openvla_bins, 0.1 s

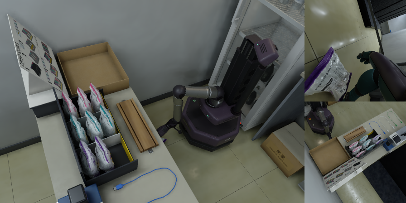R 48 299 2052, -47 37 80, -62 51 -60, 96, tips 15 -18 120, 21 114 120, 3 112 122, -13 112 119, -28 108 99. Base. Camera 1896, 8 -63 -77

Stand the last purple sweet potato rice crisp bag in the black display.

128 128 128 129 127 127 255 128 128 128 128 128 128 128 128 128 128 128 128 128 129 127 128 128 128
